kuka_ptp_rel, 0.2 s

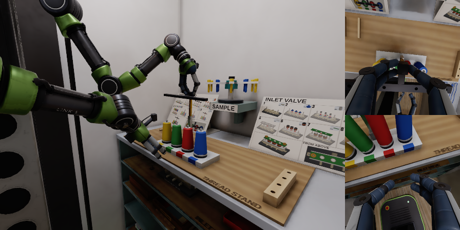R joints -16 -52 124 48 -29 70, 277 -161 87, 62 -9 -78, -19 -98 -4, 32, tips 0 -25 146, 12 24 147, -12 24 146. L joints -33 22 108 26 -96 131, 514 -103 297, 21 0 -98, 2 -100 0, 17, tips 0 18 146, 12 -16 146, -12 -16 146. Torso joints 757. Base. Camera -43 -630 327, 63 75 -18, 76 -64 -1

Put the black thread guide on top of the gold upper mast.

R: PTP_REL {A1 0.12, A2 0.03, A3 -0.01, A4 0.06, A5 -0.11, A6 -0.11}
R: GRIP(32.1)
L: PTP_REL {A1 -0.22, A2 -0.70, A3 0.78, A4 -0.51, A5 0.77, A6 0.32}
L: GRIP(1.8)
L: SET_thumb({thumb_x 0.0, thumb_y 2.3, thumb_z 0.8})
L: SET_index({index_x 0.0, index_y -3.0, index_z 1.3})
L: SET_middle({middle_x 0.0, middle_y -3.0, middle_z 1.3})
